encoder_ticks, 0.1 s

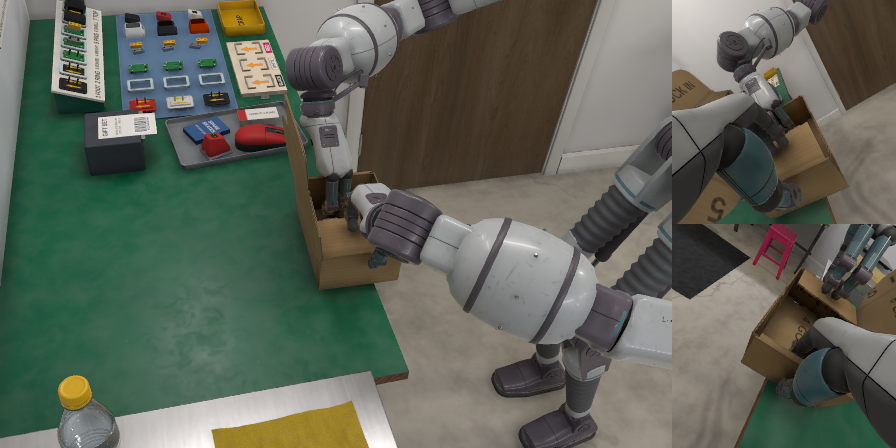R joints 65 38 -53 96 77 -76 -46, 656 -113 825, -1 -13 -99, 2 99 -13, 4, tips 22 59 152, 30 83 153, 6 83 152. L joints 63 45 -49 99 99 -64 -56, 651 101 897, 1 -25 -97, -3 97 -25, 56, tips 22 -20 153, 30 -98 155, 6 -95 154. Torso joints 492. Base. Camera 980 914 1731, -23 -70 -68, -96 26 6
2785,2483,1445,3142,2925,1182,1522,4,22,59,152,30,83,153,6,83,152,2769,2558,1485,3175,3175,1323,1416,56,22,-20,153,30,-98,155,6,-95,154,492,0,0,2048

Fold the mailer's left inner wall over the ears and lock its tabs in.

2785,2481,1441,3142,2919,1182,1522,0,26,85,139,29,66,148,6,75,149,2796,2531,1454,3146,3136,1294,1419,56,22,-19,153,30,-97,155,6,-95,154,492,0,0,2048
